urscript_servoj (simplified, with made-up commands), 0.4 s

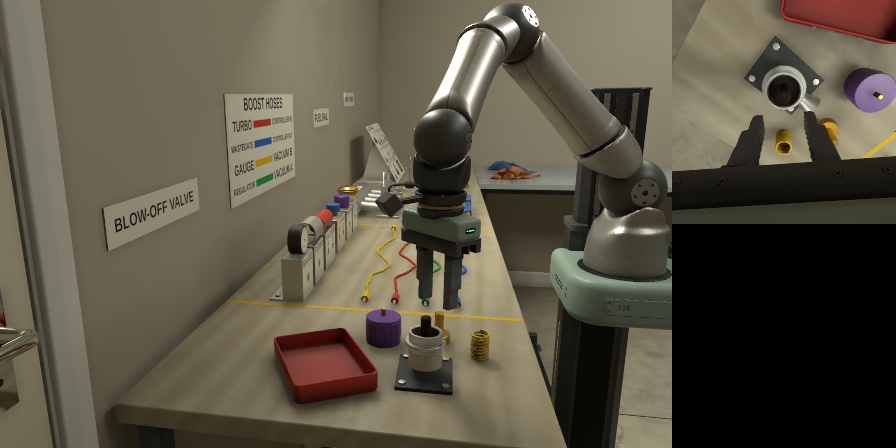R joints 83 38 54 102 -36 58 -151, 406 -355 121, 0 0 -100, -71 -71 0, 40. Torso joints 522. Base. Camera 1145 -349 400, -95 -20 -23, -20 98 -1
servoj([1.4493, 0.6682, 0.9360, 1.7813, -0.6252, 1.0206, -2.6274])
rq_move(161)
set_torso([0.522])
set_base([0.000, 0.000, 0.0000])

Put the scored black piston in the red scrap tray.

servoj([1.4241, 0.7168, 0.9304, 1.7111, -0.6539, 1.0521, -2.6277])
